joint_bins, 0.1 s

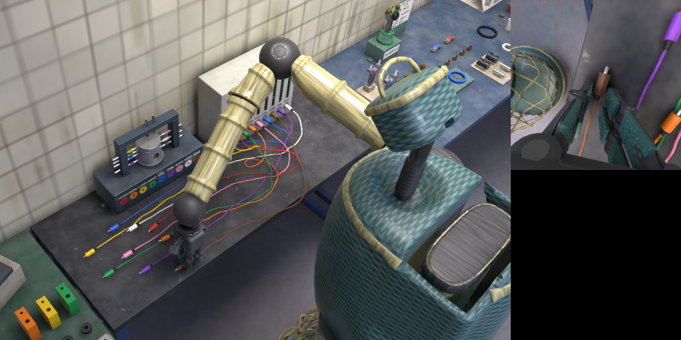R joints 107 -6 63 108 -81 -56 18, 482 272 839, -1 3 -100, 100 -2 -1, 21. Torso joints 642. Base. Camera -266 881 2312, 44 -51 -74, -70 -71 7

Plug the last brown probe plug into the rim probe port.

128 128 128 128 128 128 128 49 128 128 128 128
